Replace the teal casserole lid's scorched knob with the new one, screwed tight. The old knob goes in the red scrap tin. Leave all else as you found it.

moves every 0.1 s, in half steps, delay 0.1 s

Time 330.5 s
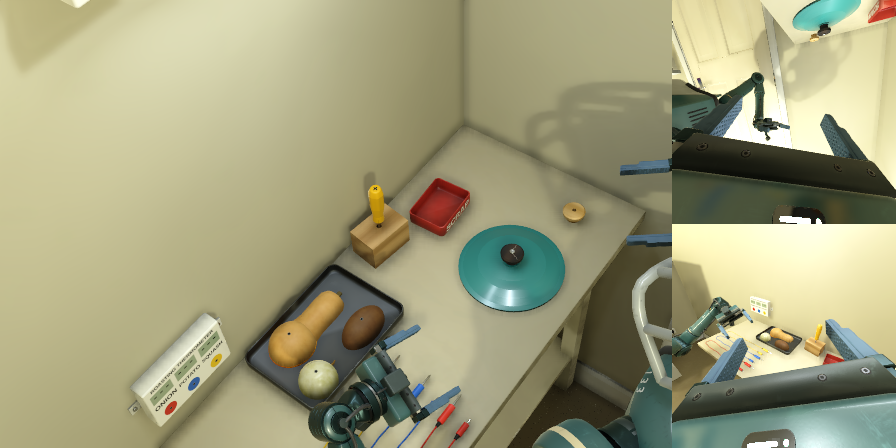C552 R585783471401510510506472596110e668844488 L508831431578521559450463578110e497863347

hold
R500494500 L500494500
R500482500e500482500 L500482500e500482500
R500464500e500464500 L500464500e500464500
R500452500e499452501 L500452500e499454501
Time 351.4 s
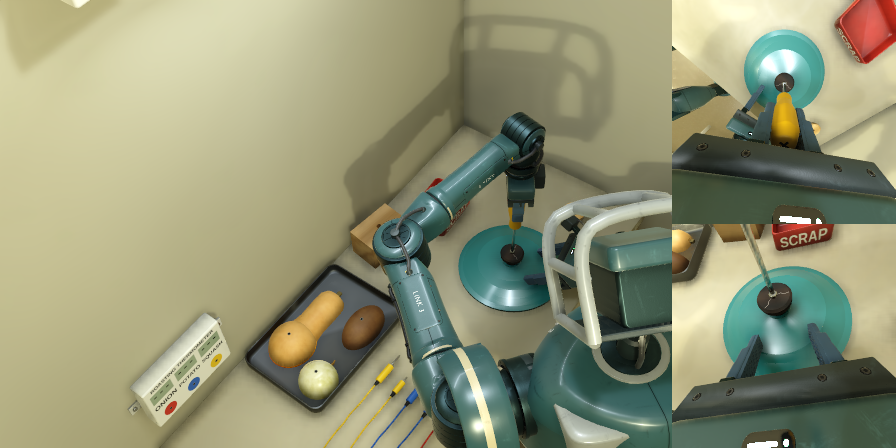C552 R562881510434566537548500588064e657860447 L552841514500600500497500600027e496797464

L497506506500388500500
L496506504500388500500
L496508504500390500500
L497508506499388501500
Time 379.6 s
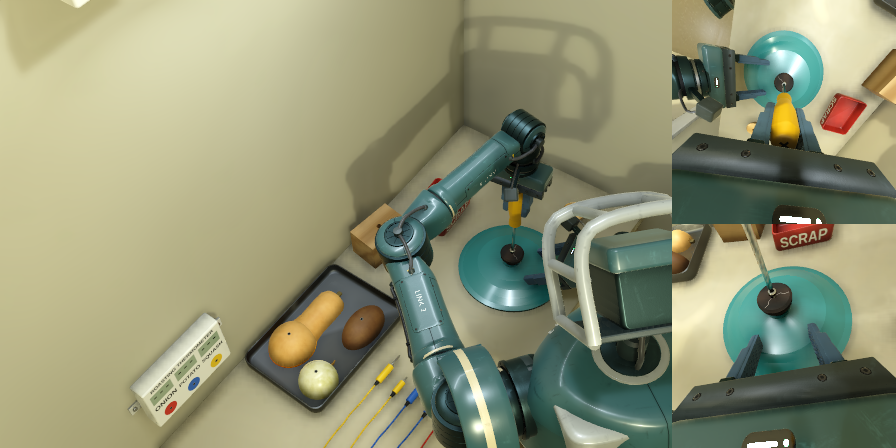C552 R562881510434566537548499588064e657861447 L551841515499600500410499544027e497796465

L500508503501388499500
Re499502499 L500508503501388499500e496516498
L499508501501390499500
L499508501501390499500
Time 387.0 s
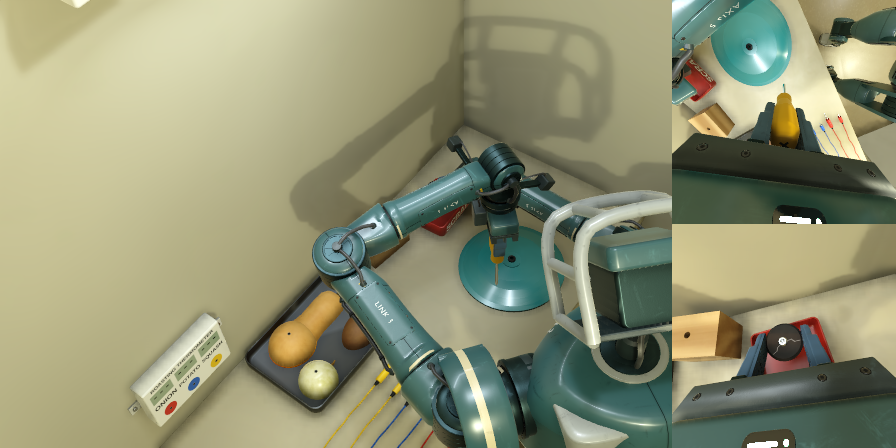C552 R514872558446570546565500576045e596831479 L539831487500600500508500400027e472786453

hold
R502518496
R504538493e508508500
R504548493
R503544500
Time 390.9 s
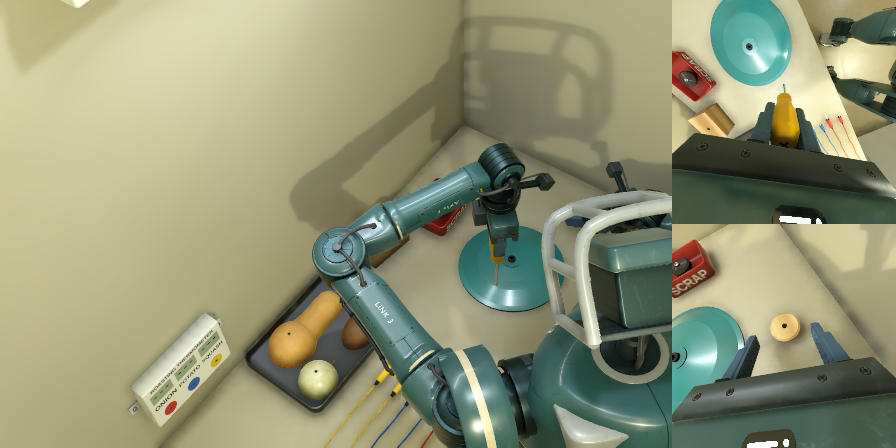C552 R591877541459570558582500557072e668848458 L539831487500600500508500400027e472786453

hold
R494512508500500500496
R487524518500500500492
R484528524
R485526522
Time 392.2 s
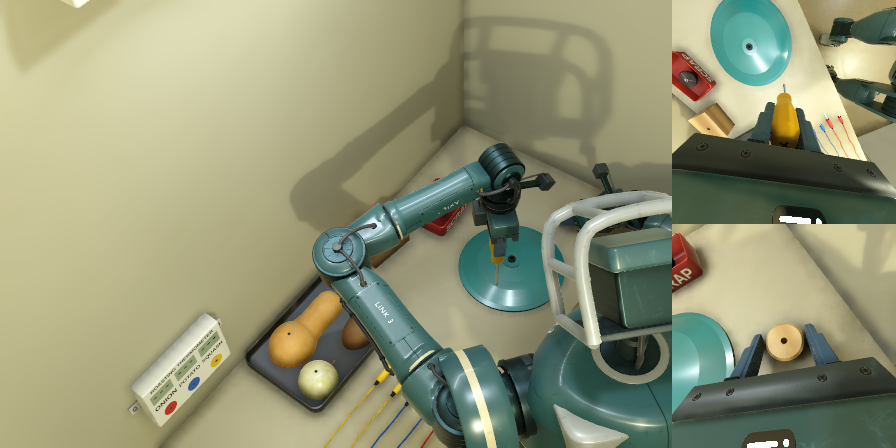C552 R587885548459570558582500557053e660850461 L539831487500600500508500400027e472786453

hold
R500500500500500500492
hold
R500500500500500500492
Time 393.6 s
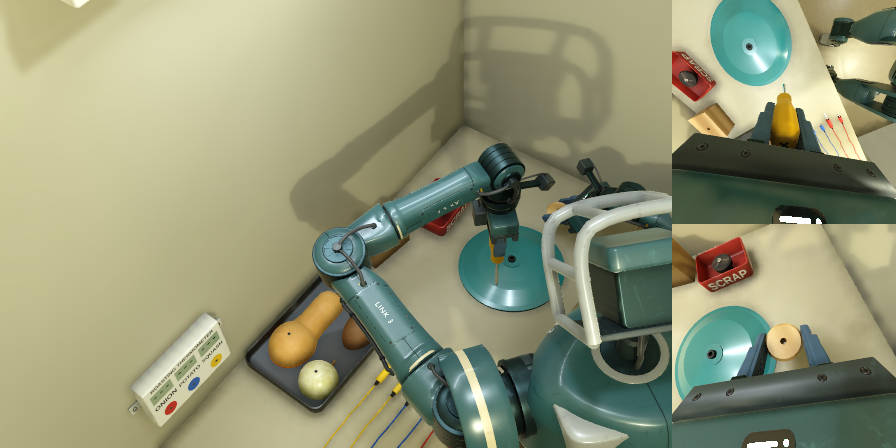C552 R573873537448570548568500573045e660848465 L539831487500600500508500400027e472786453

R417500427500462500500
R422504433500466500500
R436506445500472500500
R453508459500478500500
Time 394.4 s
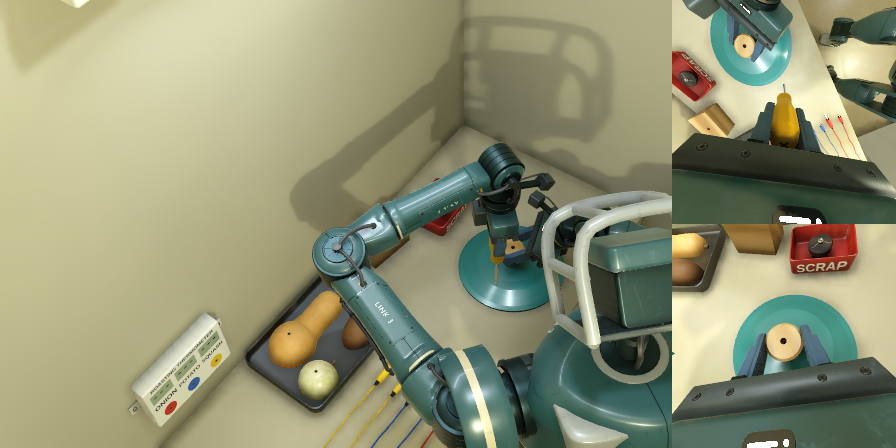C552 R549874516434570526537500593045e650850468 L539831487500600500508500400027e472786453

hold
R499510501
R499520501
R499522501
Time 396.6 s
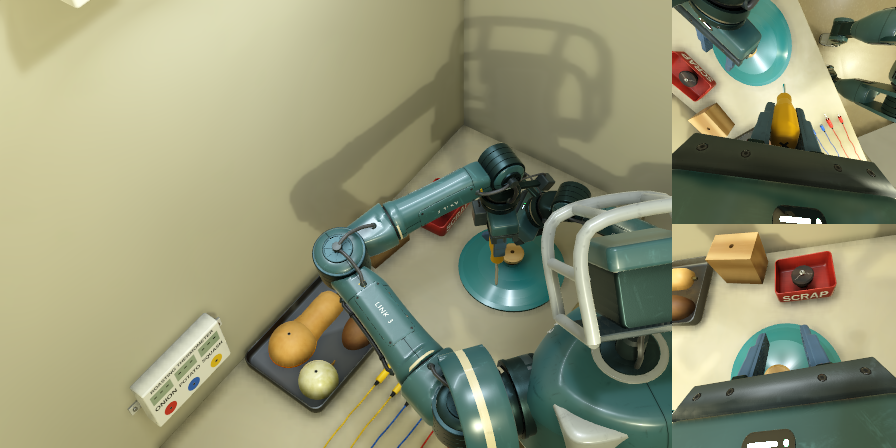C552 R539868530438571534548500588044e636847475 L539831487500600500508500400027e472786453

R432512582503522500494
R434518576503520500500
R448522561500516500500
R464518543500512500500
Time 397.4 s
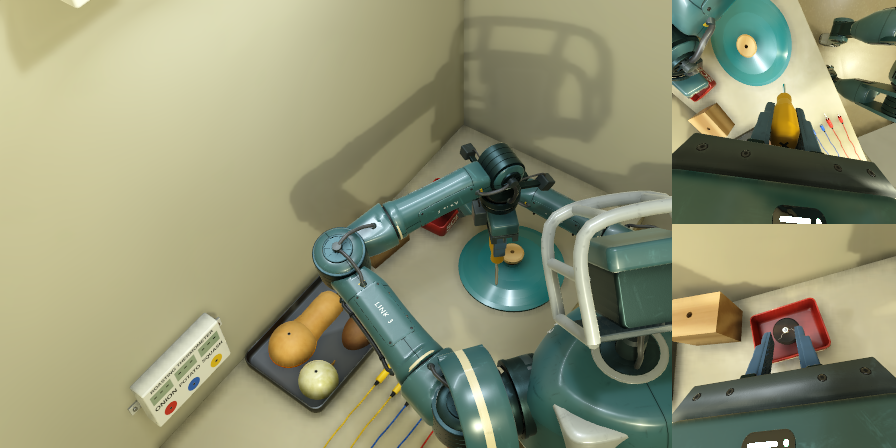C552 R520873552446571546565501576030e607838480 L539831487500600500508500400027e472786453

hold
R490510510500500500496
R478520518500500500493
R474524519
R480522516
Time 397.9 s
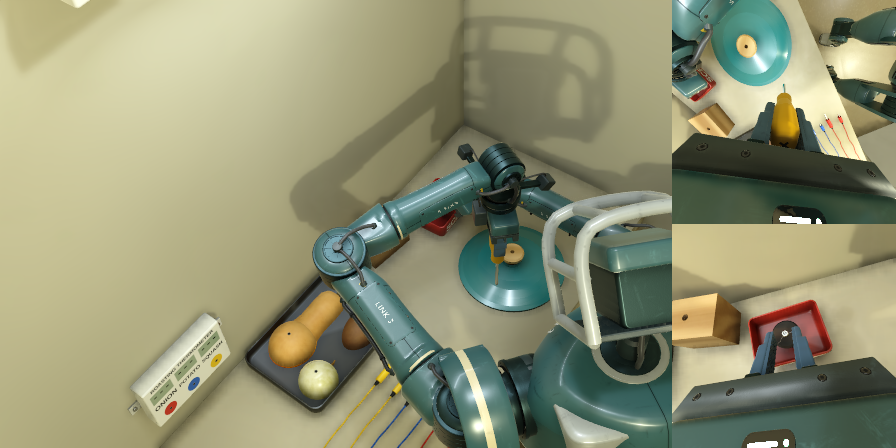C552 R518875554446571546565500576023e604836480 L539831487500600500508500400027e472786453

R488520511
R494520506
hold
hold
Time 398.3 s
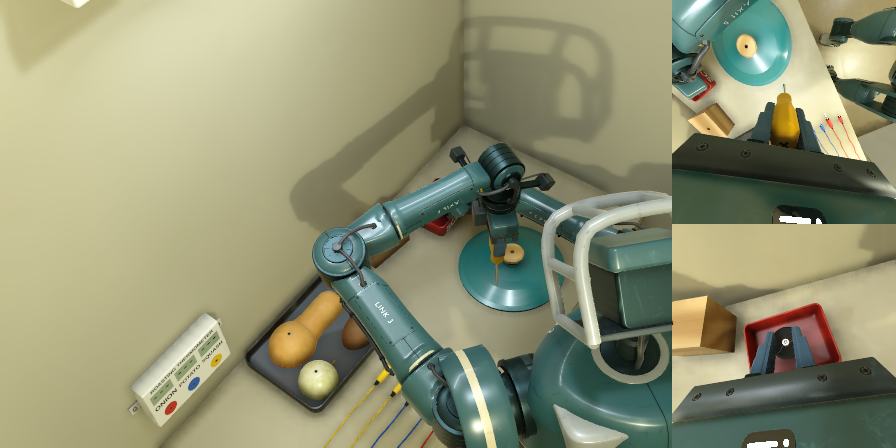C552 R515879557446571546565501576023e598833479 L539831487500600500508500400027e472786453

hold
R501502499
R500500500500500500494
R501500501
hold
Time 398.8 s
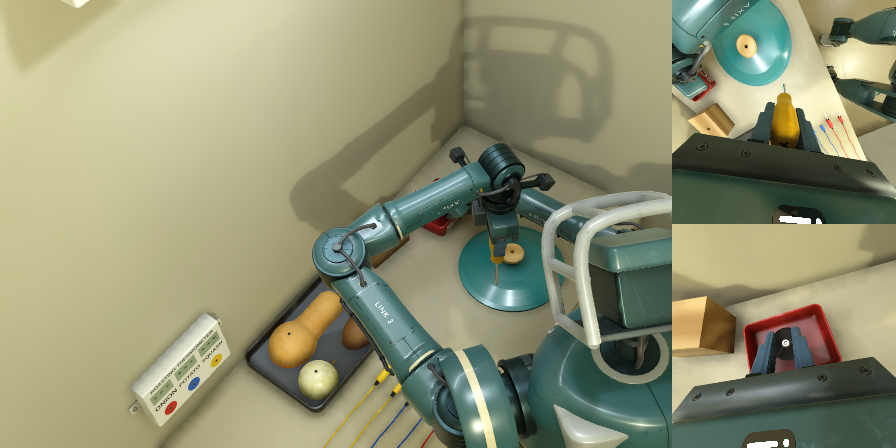C552 R515879557446570546565500576018e598833479 L539831487500600500508500400027e472786453

R500500500500500500494
hold
R500500500500500500497
hold
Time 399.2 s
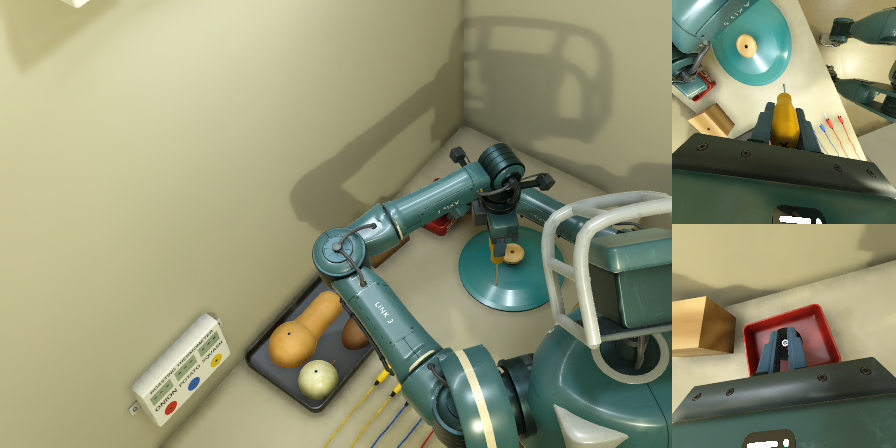C552 R515879557446570546565500576010e598833479 L539831487500600500508500400027e472786453

hold
R500500500500500500497
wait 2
R501478499
R501456499
R503444497
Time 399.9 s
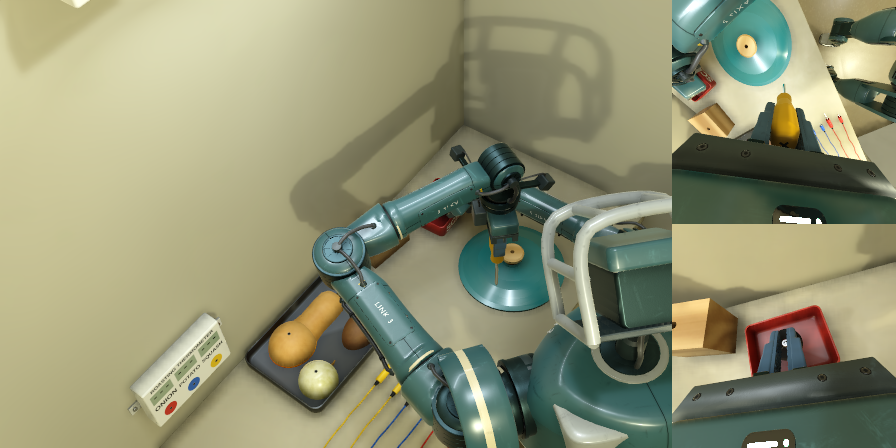C552 R515876557446570546565500576010e598833479 L539831487500600500508500400027e472786453

R509446489500498500500
R532458470500494500500
R556472446500488500500
R572480428499484499500e602550491
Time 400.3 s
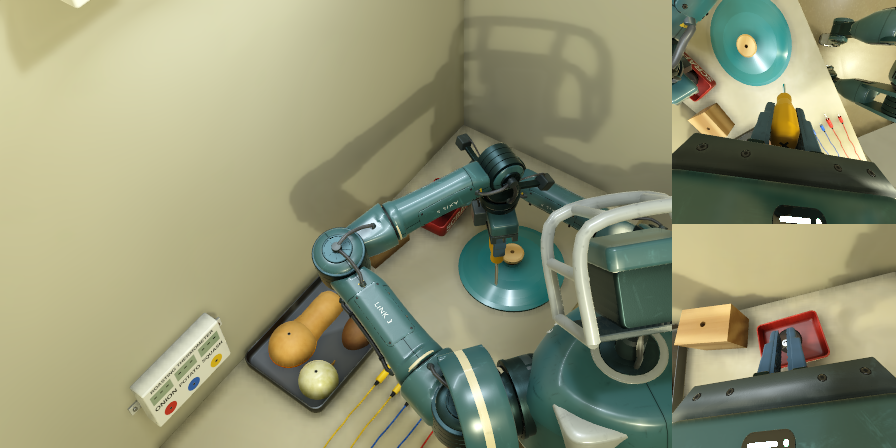C552 R520866552445570545563500578010e606834481 L539831487500600500508500400027e472786453

R577480421499482499500e604544484
R578482420500482500500
R580486421499482501500
R580490421497482500500
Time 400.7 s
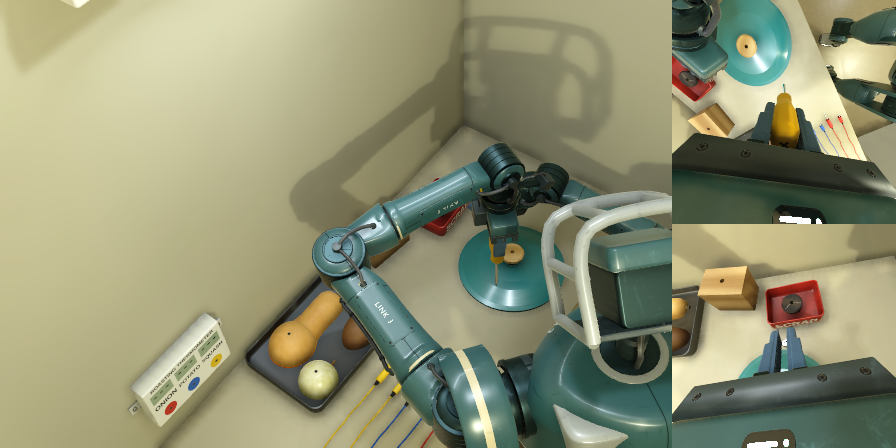C552 R536862536440570538553499585010e627843479 L539831487500600500508500400027e472786453

R578494423499482499500
R574500427500484500500
R571506430499484501500
R558510442499486501500
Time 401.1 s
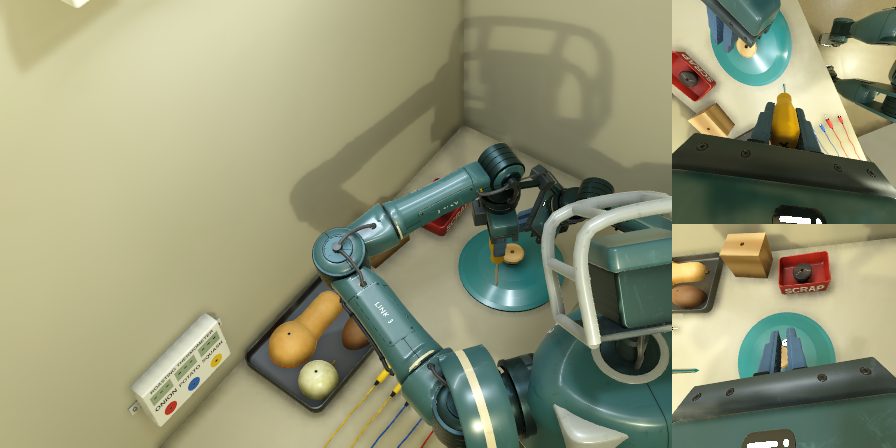C552 R552861520436570531543500590010e648846473 L539831487500600500508500400027e472786453

R542508457500490500500
R522506476
hold
hold
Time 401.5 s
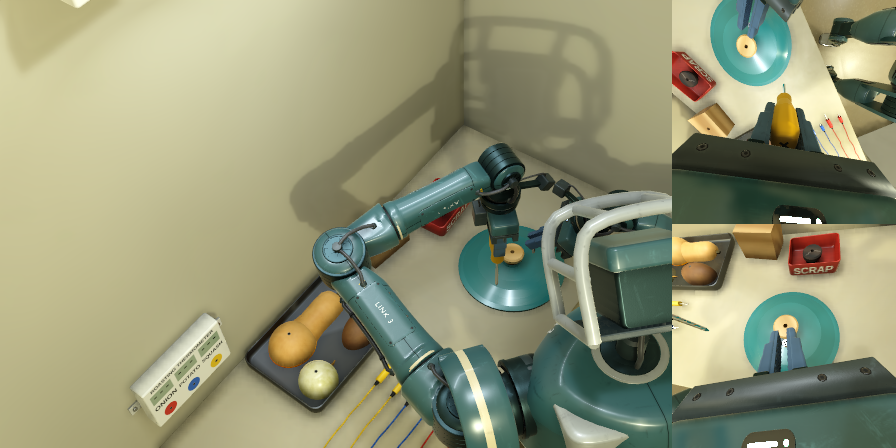C552 R559862512434570527537500593010e659846467 L539831487500600500508500400027e472786453

hold
hold
R484502507
R467504515
R456506517
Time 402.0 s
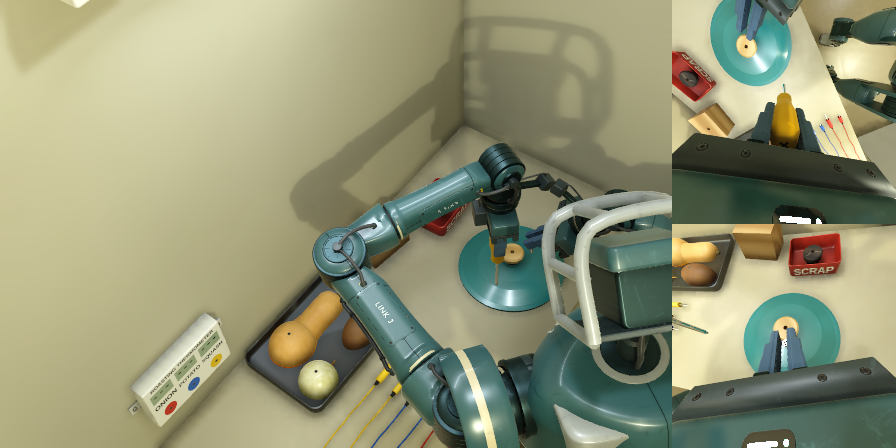C552 R557862513434570527537500593010e658846467 L539831487500600500508500400027e472786453

R457506516
R471508511
R489510505
R499512501
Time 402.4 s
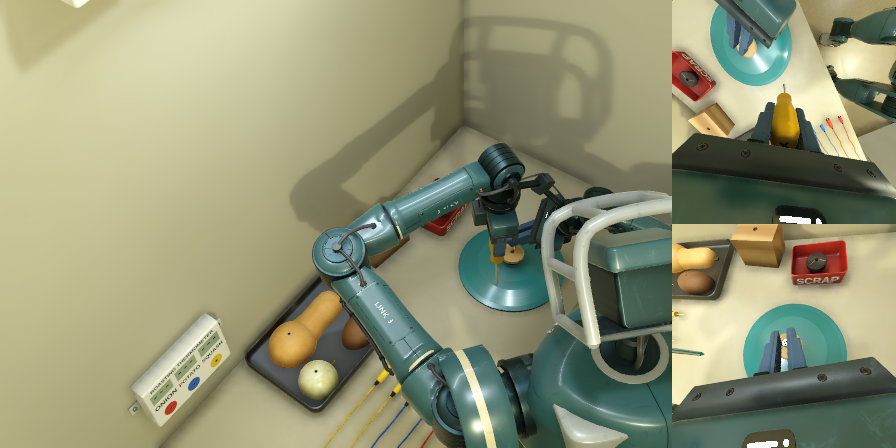C552 R550864516434570527537500593010e650847470 L539831487500600500508500400027e472786453

R500514500
R500514500
R500512500
R500506500
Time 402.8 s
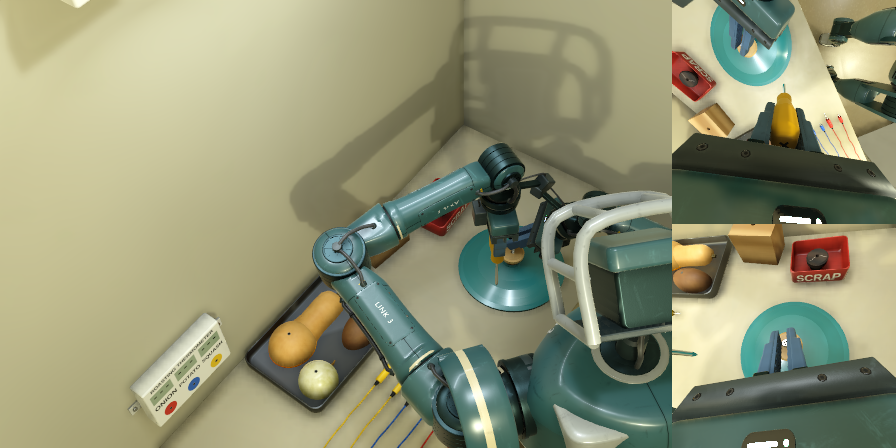C552 R550867516434570527537500593010e650848470 L539831487500600500508500400027e472786453

hold
hold
R500508500
R500516500
R500514500
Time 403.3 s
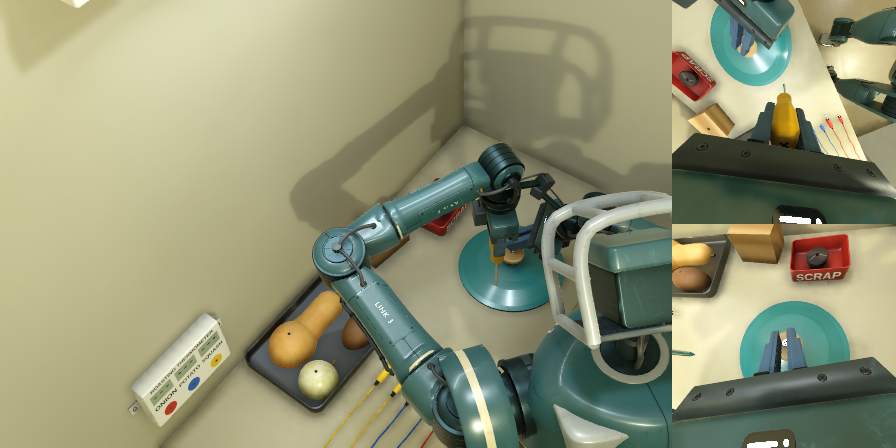C552 R550868516434570527537500593010e650849469 L539831487500600500508500400027e472786453

R500506500500500500514
hold
hold
hold
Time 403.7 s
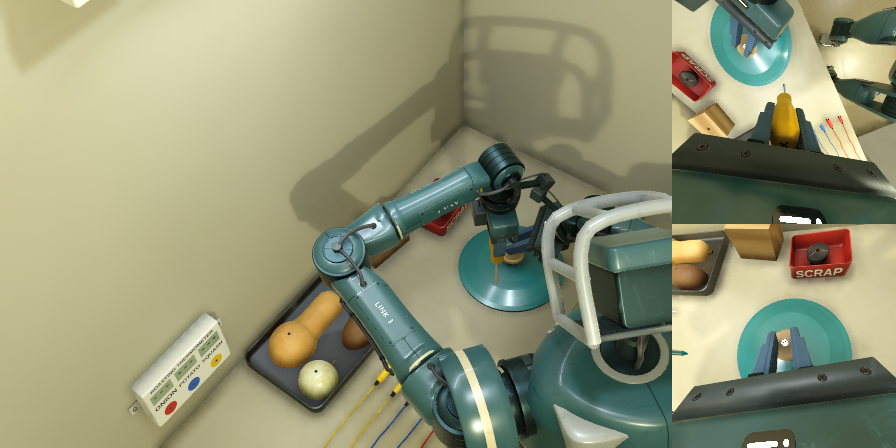C552 R550870516434570527537500593023e650849469 L539831487500600500508500400027e472786453

hold
hold
R511488495500500500540 L509500524500492500500
R527480488500502500500 L521500551500480500500
R537490484501508504500 L533502579500470500500
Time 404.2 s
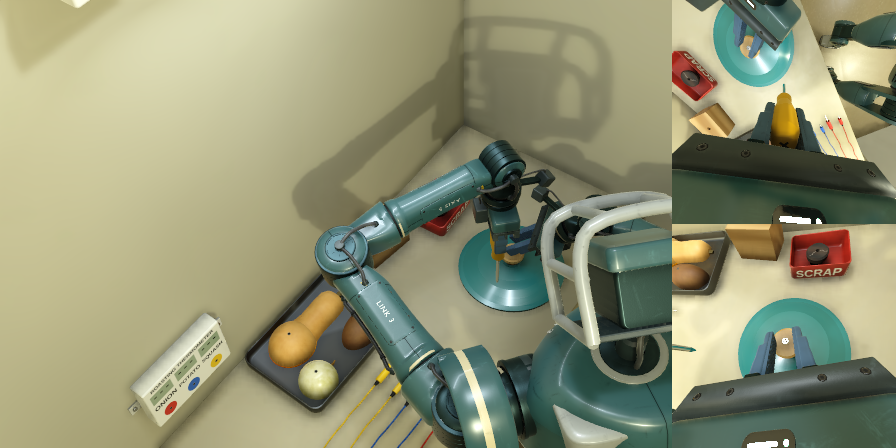C552 R551868516434570527537500593028e651849469 L540831490500600500512500401027e473786454

R540508481501516507500 L539502596500466500500
R532516481501516507500 L537506597500466500500
R523516486503512506500 L536512584501468501500
R512510492 L523526553503474500500
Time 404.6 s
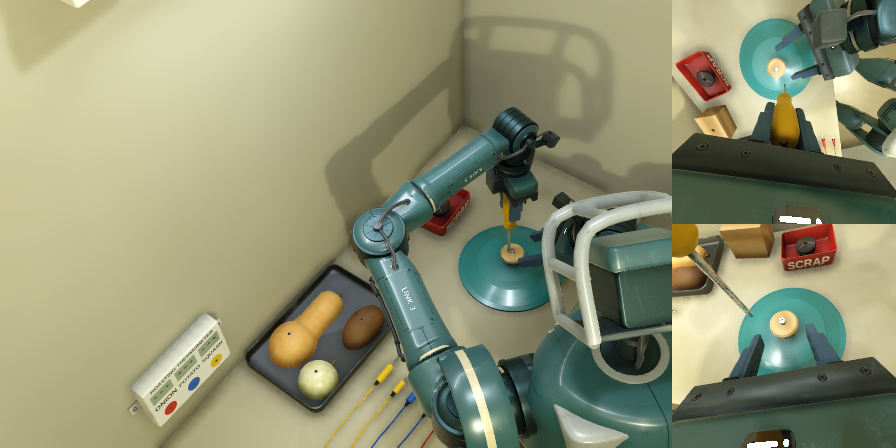C552 R559869512434567534546500589063e659850462 L548832509500600499535499406027e488786461

R503504497500502500500 L511534526503484500500
L501524510
L501508504500498500500
hold
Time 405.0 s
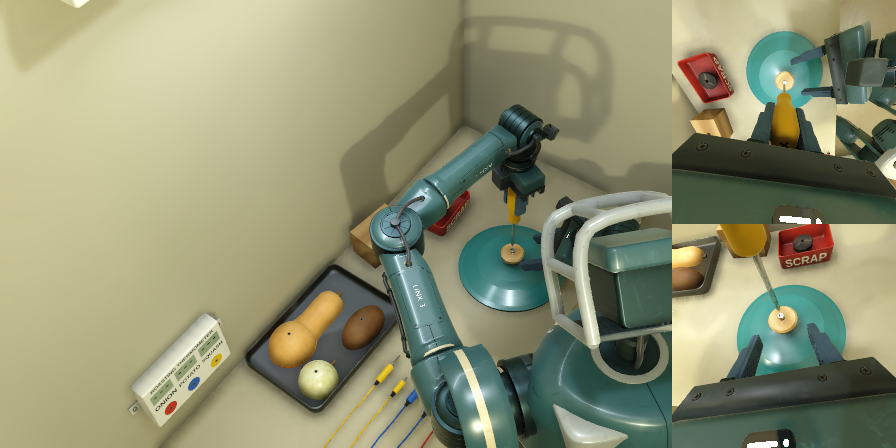C552 R559870511435567535548500588064e661851460 L550837515500600500545500410027e495788464

hold
hold
R507522496 L499506499
R514542492 L500510497
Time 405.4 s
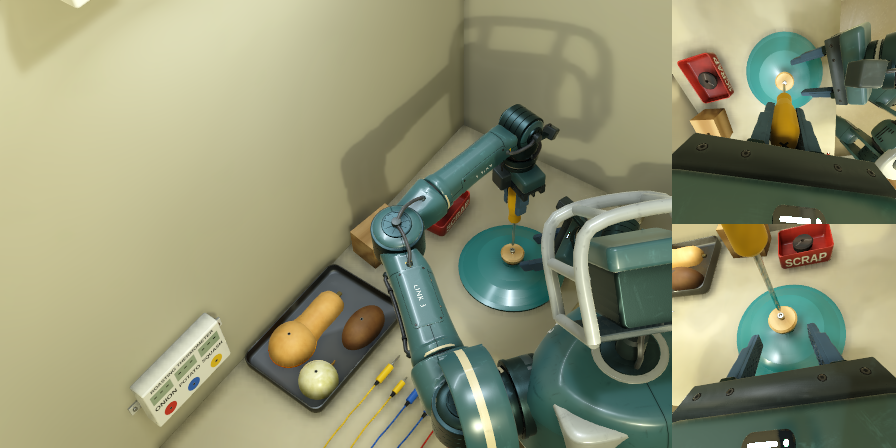C552 R559870511434567535548500588064e661851460 L551837515500600500545500411027e495788464

R514548492 L500508497
R509538495
R504532499
R503526500
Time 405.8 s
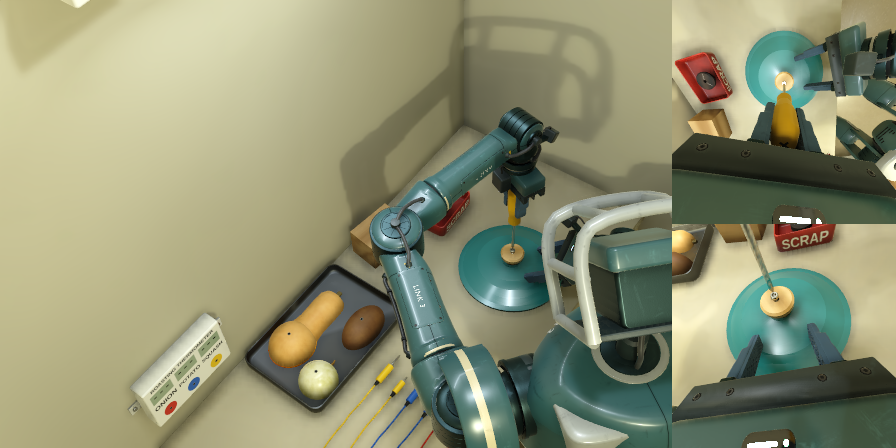C552 R562880510435567535548500588064e663853456 L550838514500600500545500411027e495789464

R500514500
hold
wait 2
L501502501
L501506501
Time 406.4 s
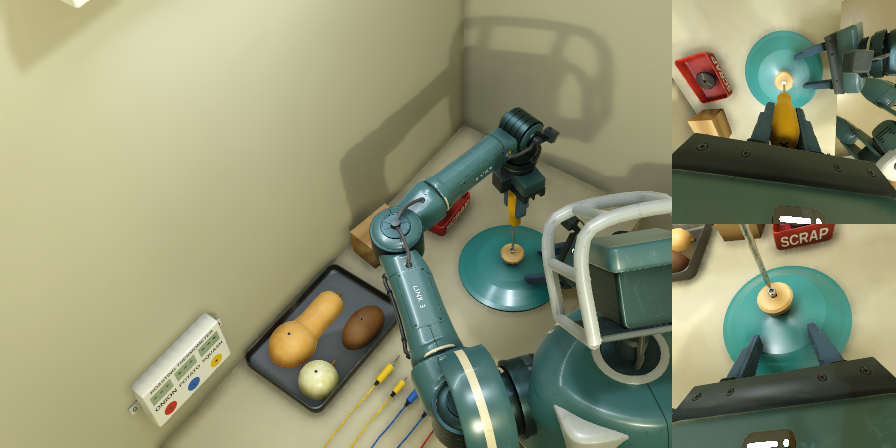C552 R562881510434566536548500588064e663853455 L551838514500600500545500411027e495789464

L501512501
L499516501500508500500
L499512501500546500500
L500508503499588499500
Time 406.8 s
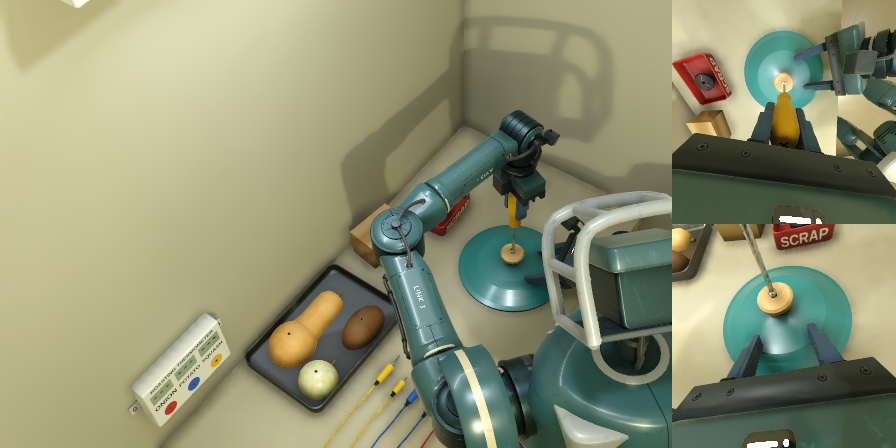C552 R562881510434566536548500588064e663853455 L551840514499600500543501410027e495790464

L500506503499610499500
L501506504499616499500
L503506503499618499500
L503506503499616499500
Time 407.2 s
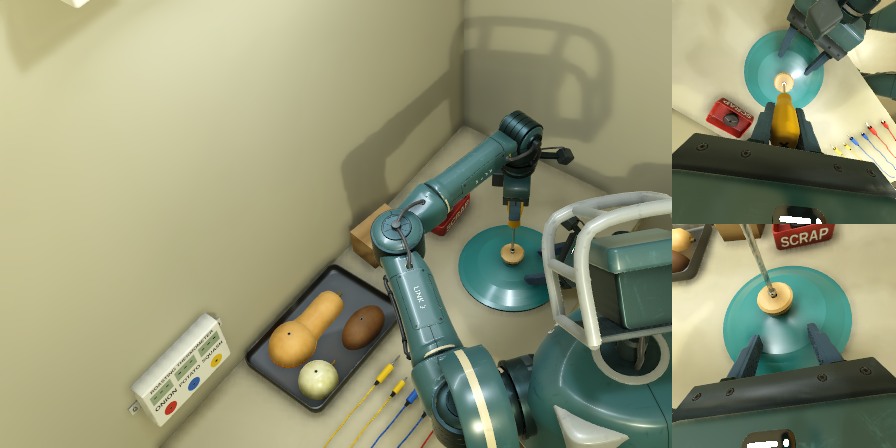C552 R562881510434566536548500588064e663853455 L551841514499600500474500404027e495790464

L501506499500616497500
L501506499500616497500
L503506500499618499500
L501504499499618499500
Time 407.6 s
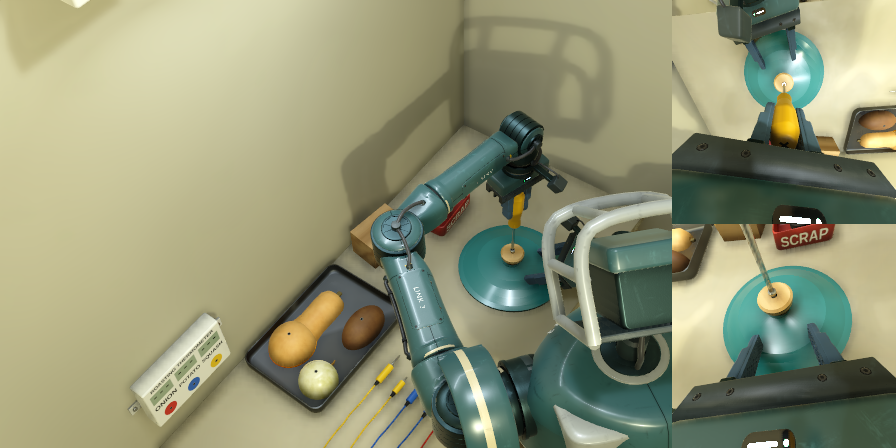C552 R562881510434566536548500588064e663853455 L551841514499600501411500455027e495791464

L503504497499618499500
L501504499499616499500
L503504500497616500500
L501504499497616500500
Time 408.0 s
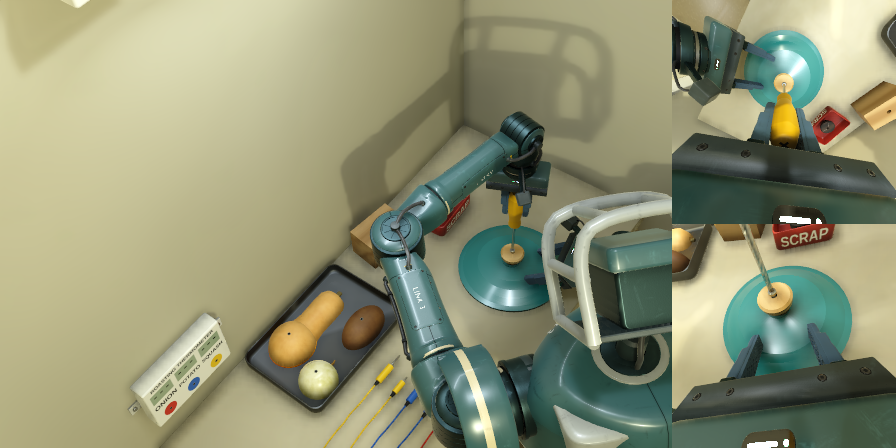C552 R562881510434566536548500588064e663853455 L551841514500600501407499536027e495791464

L501504499497618500500
L501504499497618500500
L500504497497616500500
L499504496499616499500
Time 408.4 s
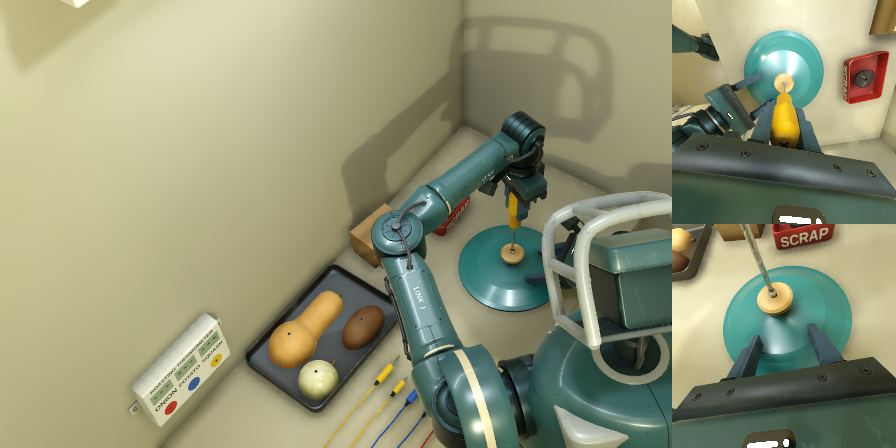C552 R562881510434566536548500588064e663853455 L551841514499600501465499594027e495791464

L496504496499618499500
L499504499497616500500
L499504501496616501500
L499504501496616501500
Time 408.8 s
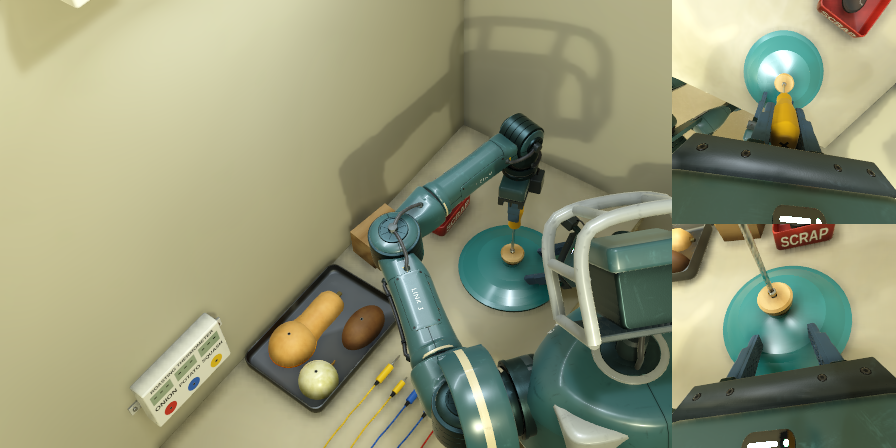C552 R562881510434566536548500588064e663853455 L551841514500600502546499589027e494792464

L497504500497618500500
L497504497500616500500
L497504500500616500500
L499504501499616501500
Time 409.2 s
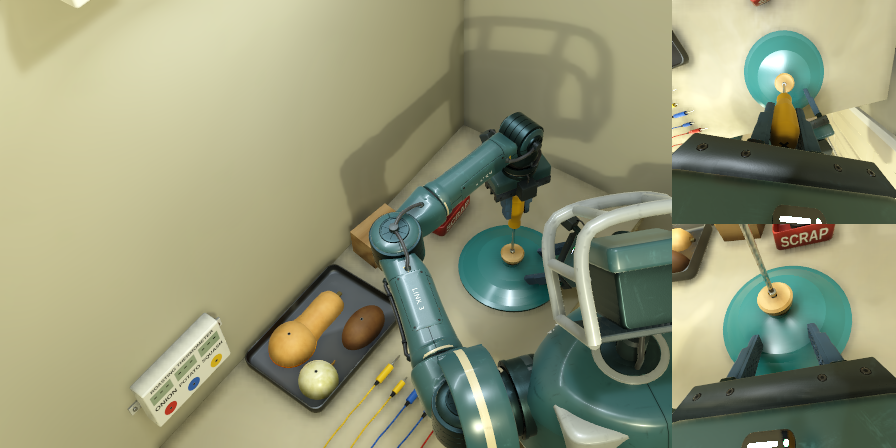C552 R562881510434566536548500588064e663853455 L551841514500600501597500526027e494792464

L499504501499618501500
L500504503499610501500
L497504503499570499500
L497504503499526499500
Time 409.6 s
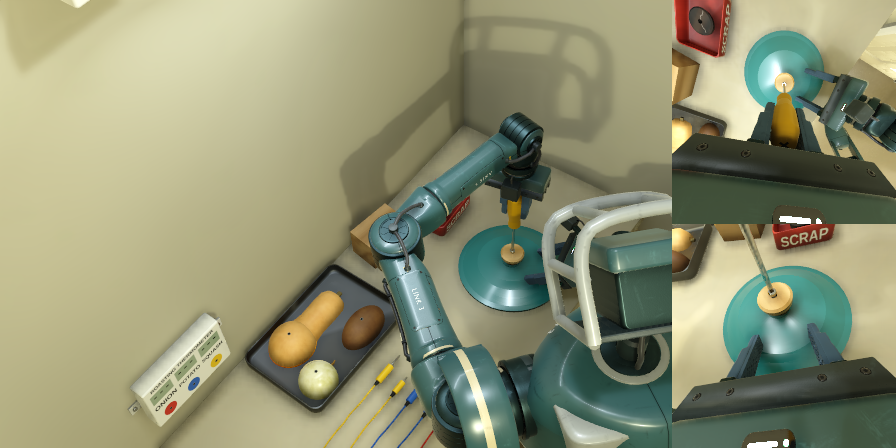C552 R562881510434566536548500588064e663853455 L551841514500600501584501446027e494792464

L500504500500506500500
hold
hold
L499494501
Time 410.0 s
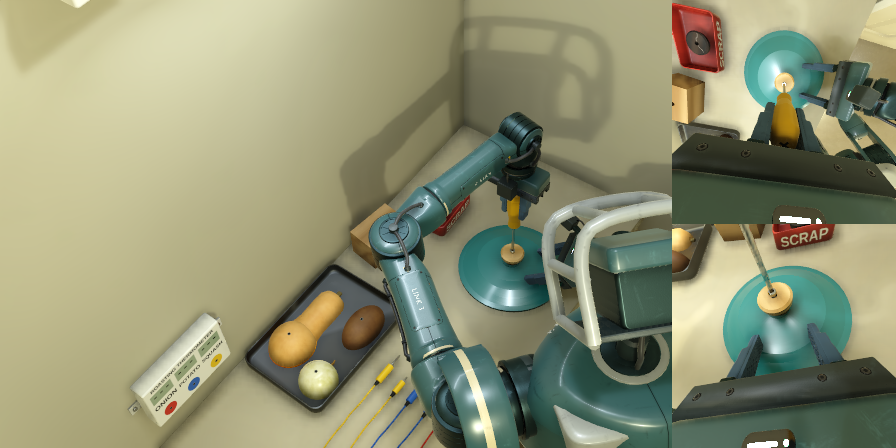C552 R562881510434566536548500588064e663853455 L551841514500600501577501437027e494792464

L499488501499492499500
L499488501499454499500
L500494500500410500500
L501498501499388501500
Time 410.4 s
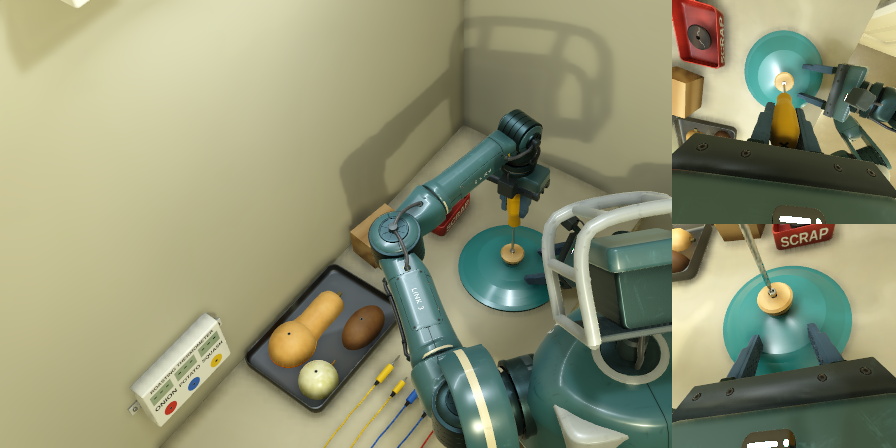C552 R562881510434566536548500588064e663853455 L550839514500600500585500447027e494792464

L501500499500386500500
L503500500500386500500
L501500501500386500500
L501500501500384500500
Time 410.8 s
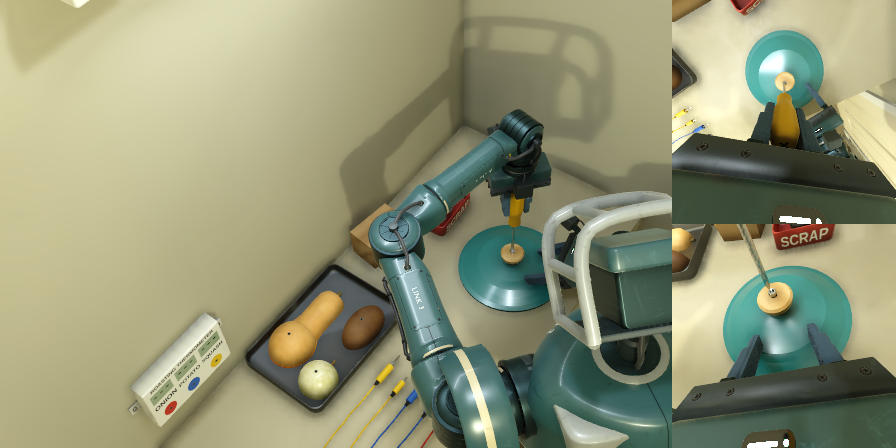C552 R562881510434566536548500588064e663853455 L551839514500600500597500526027e494791464

L501502501500384500500
L501502501500386500500
L501500501500386500500
L501500501500384500500
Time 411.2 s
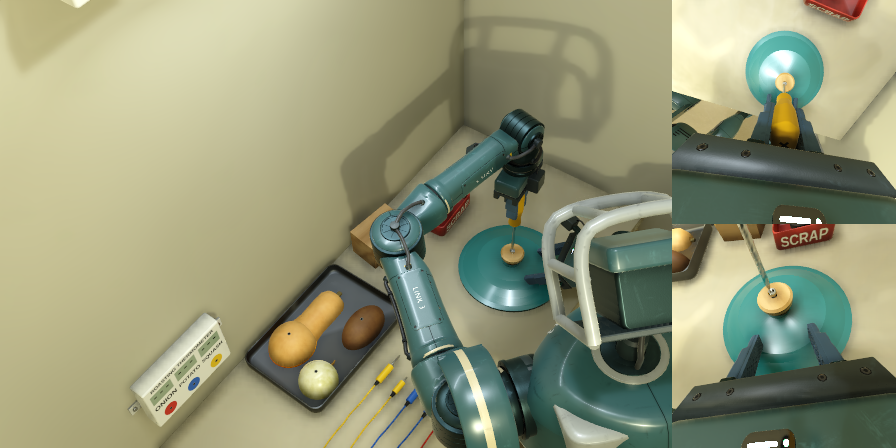C552 R562881510434566536548500588064e663853455 L551839514500600500545500589027e495791464

L501500501500384500500
L500502503500386500500
L500500503500386500500
L499500501500384500500
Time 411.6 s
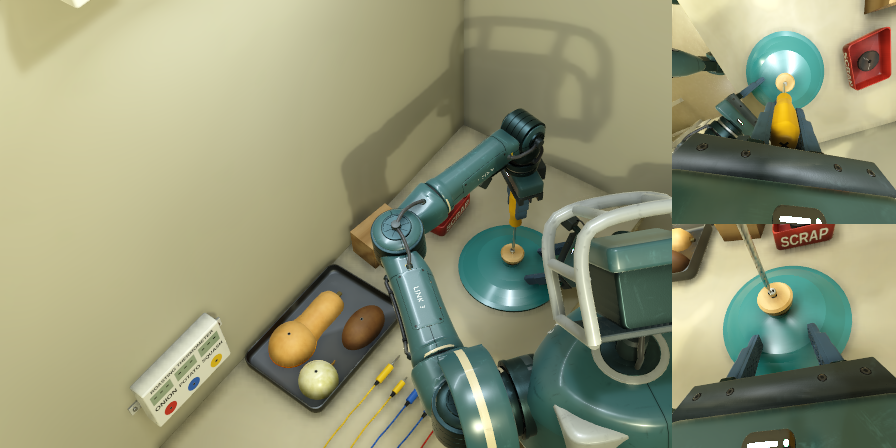C552 R562881510434566536548500588064e663853455 L552839514500600500464500593027e495790464

L499500501500384500500
L497500503500384500500
L498500504500384500500
L500500503500384500500
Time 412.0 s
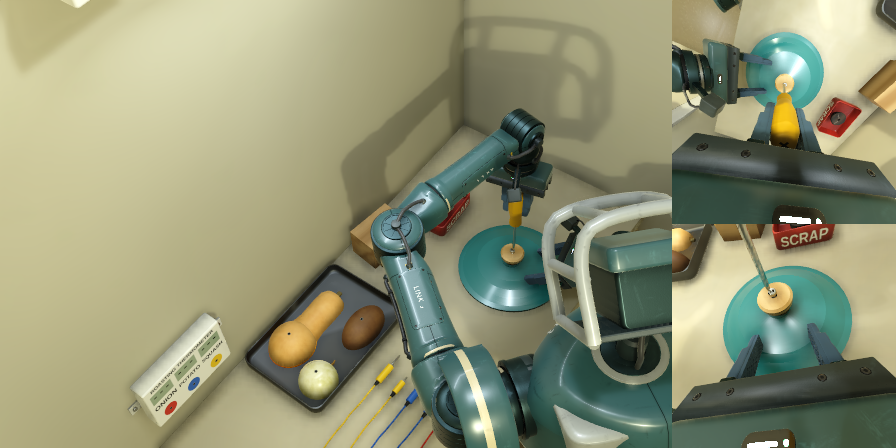C552 R562881510434566536548500588064e663853455 L551839514500600500407500536027e495790464

L499500501500386500500
L499500501500386500500
L499500501500390500500
L500502500500414500500
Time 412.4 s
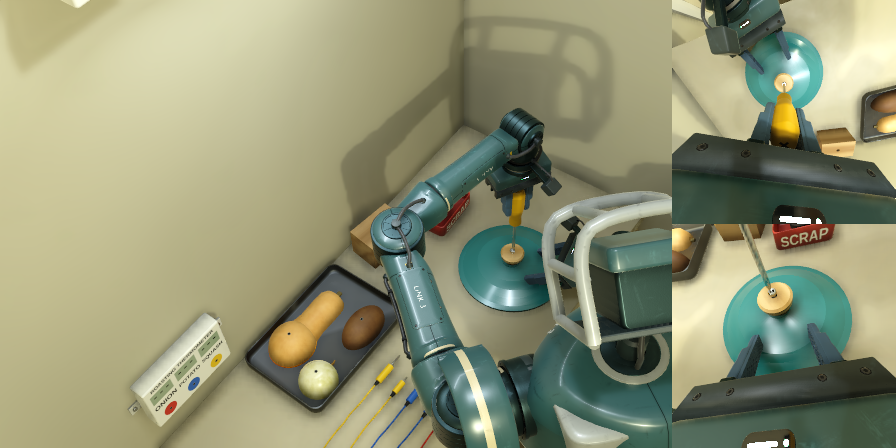C552 R562881510434566536548500588064e663853455 L551839514500600500411500455027e495789464

L500504500500444500500
L496512501499472499500
L498520504497498500500
L499516501500542500500
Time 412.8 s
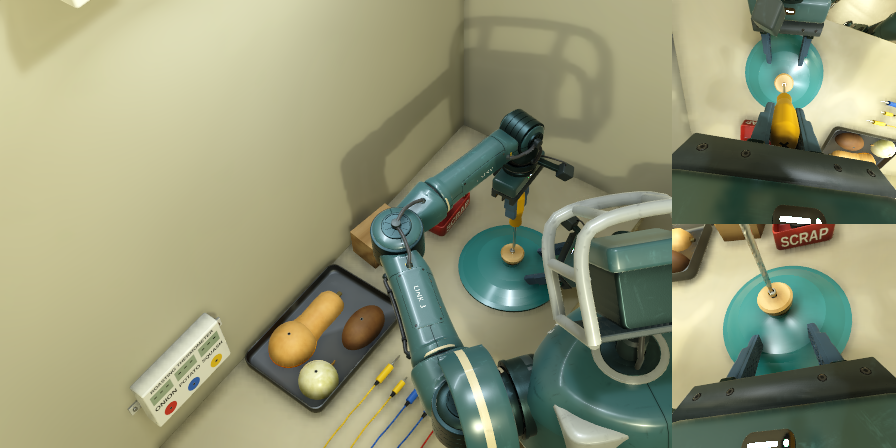C552 R562881510434566536548500588064e663853455 L551840514500600500440500420027e495789464

L503514500501584501500
L501514501500606500500
L500514503499612499500
L501514501499612499500
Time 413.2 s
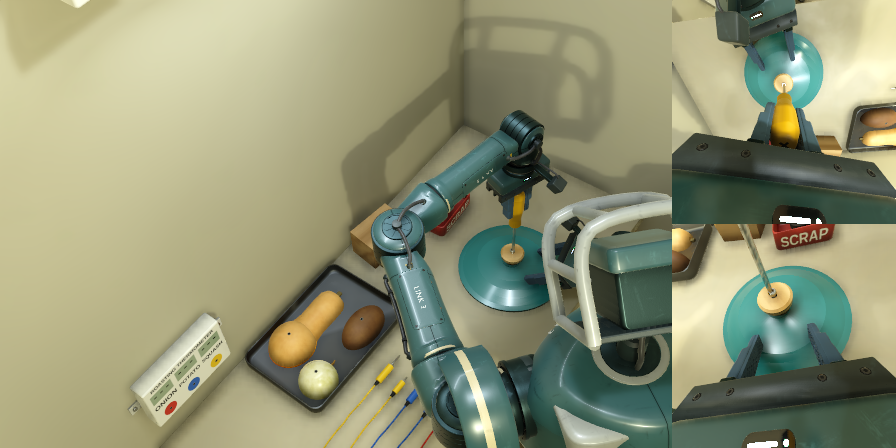C552 R562881510434566536548500588064e663853455 L551840514499600500410500457027e495790464

L503514503499612499500
L504514499500612500500
L501514499500612497500
L500514500499612496500
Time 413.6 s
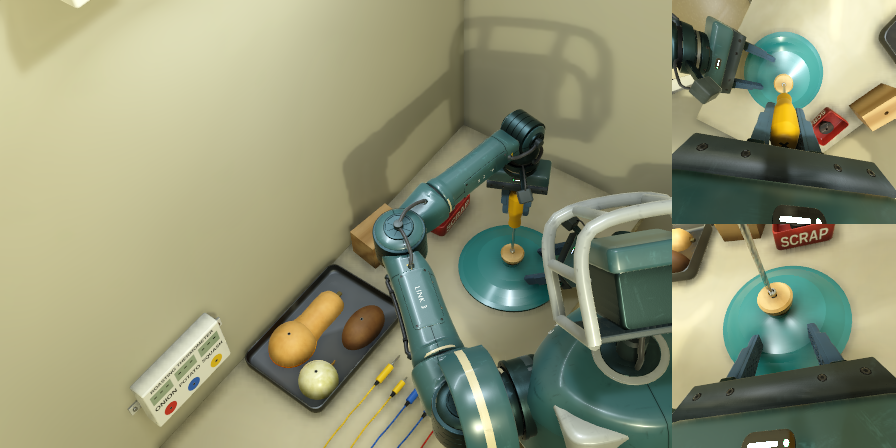C552 R562881510434566536548500588064e663853455 L551840514499600500406499534027e496790464

L500514500497612497500
L501514499499612499500
L501514499499612499500
L504514499497612500500
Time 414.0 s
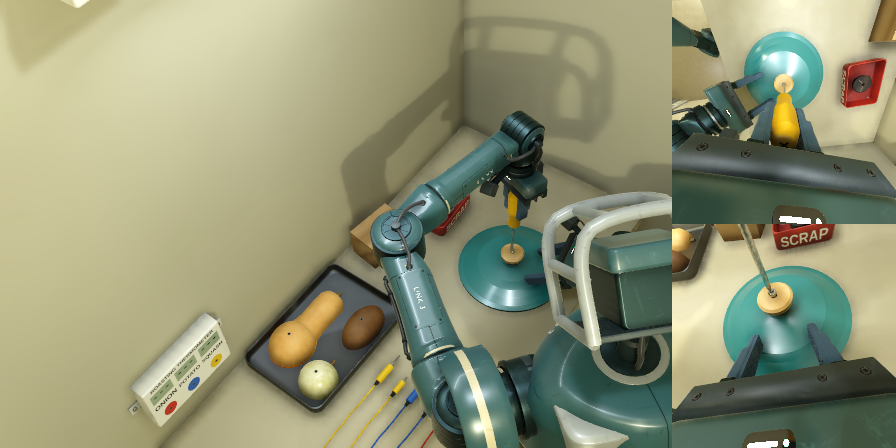C552 R562881510434566536548500588064e663853455 L551840514499600501459499591027e495791464

L503514497497612500500
L500514500496612498500
L499514499496612498500
L499514499496612498500
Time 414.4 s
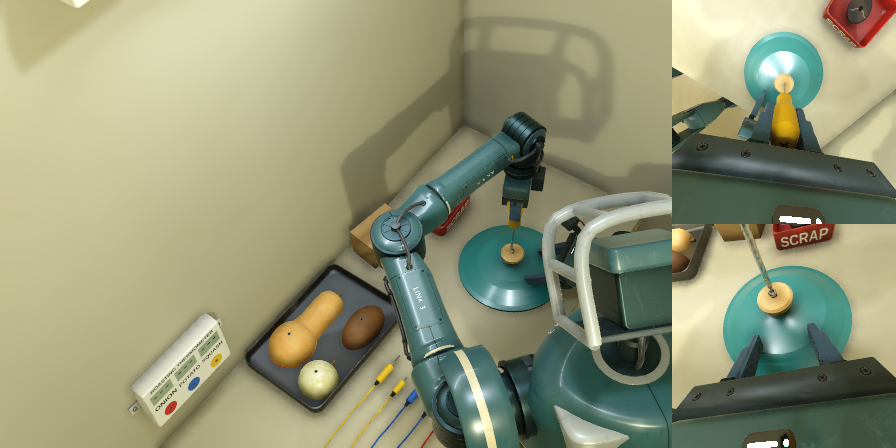C552 R562881510434566536548500588064e663853455 L551840514499600501536499593027e495791464

L500514497497612500500
L499514499497612500500
L499514499497610500500
L496514501496610498500
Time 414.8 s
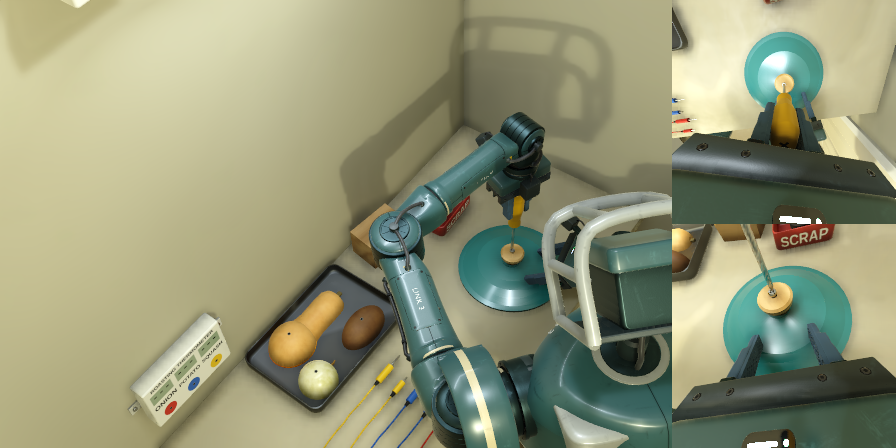C552 R562881510434566536548500588064e663853455 L551840514500600502592500540027e494791464

L499514501496612501500
L500514503496612501500
L500512500499606501500
L499502501497568500500
